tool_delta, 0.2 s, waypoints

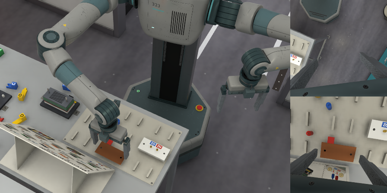R -105 1372 729, 0 100 0, 89 0 -46, 128. L 366 1188 803, 0 100 0, 100 0 8, 128. Base. Camera 2279, 2 81 58, 100 -2 0

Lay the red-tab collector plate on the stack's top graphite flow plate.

R500499512500500500500 L500500500500500500500 B500500500
